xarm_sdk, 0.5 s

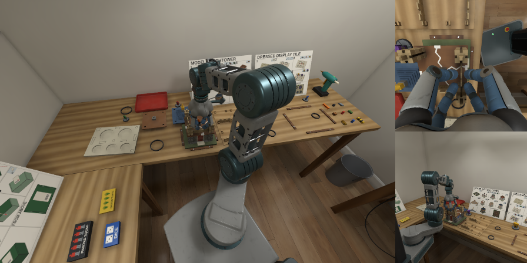R 461 -123 151, 0 -1 -100, -46 89 -1, 25, tips 0 -22 157, 22 0 157, 0 22 157, -22 0 157. Base. Camera 9 127 706, 57 -30 -76, -46 -89 0
arm.set_servo_cartesian([461.2, -122.6, 150.6, -179.6, 0.1, -152.8])
arm.set_gripper_position(134)
arm.move_thumb(0.0, -22.4, 157.1)
arm.move_index(22.5, 0.0, 157.3)
arm.move_middle(0.0, 21.9, 157.2)
arm.move_ring(-22.4, 0.0, 157.5)
base.move(0.0, 0.0, 0.0)

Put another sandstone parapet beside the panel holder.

arm.set_servo_cartesian([460.0, -123.0, 133.5, -179.9, 0.0, -152.8])
arm.set_gripper_position(95)
arm.move_thumb(0.0, -18.4, 157.1)
arm.move_index(17.5, 0.0, 157.3)
arm.move_middle(0.0, 17.9, 157.2)
arm.move_ring(-17.4, 0.0, 157.5)
